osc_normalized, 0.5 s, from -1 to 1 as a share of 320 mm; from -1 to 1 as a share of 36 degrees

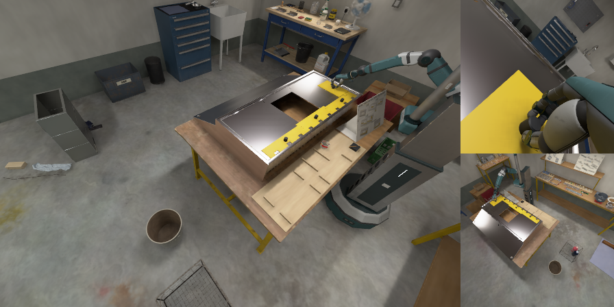R 283 688 218, 6 9 -99, 29 95 10, 16, tips 15 33 123, 23 65 125, 6 64 125. Base. Camera -1483 615 1087, 54 33 -77, 57 -82 5

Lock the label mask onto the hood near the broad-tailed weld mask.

[0.003, 0.008, -0.002, -0.004, 0.005, 0.000, 0.97, 0.000, 0.000, 0.000, 0.000, 0.000, 0.000, 0.000, 0.000, 0.000, 0.000, 0.000, 0.000]
